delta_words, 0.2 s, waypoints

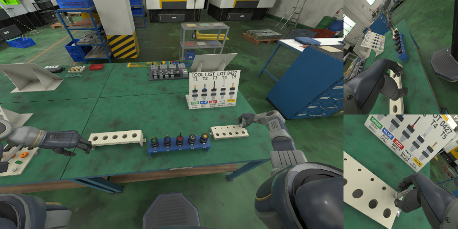R 516 691 487, 0 100 0, -17 0 98, 22, tips 15 28 124, 24 65 126, 6 66 125, -10 41 66, -22 40 59. L -399 488 196, 0 100 0, -94 0 -34, 40, tips 15 -19 124, 24 -74 125, 7 -74 125, -10 -40 66, -21 -39 60. Base. Camera 743, 0 77 64, 100 0 0

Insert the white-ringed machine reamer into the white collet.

R tipaway 0 close 6t500503500i500494500m500496500r500500500l500500500 L right 0 open 1t500500500i500500500m500500500r500500500l500500500 B500500500
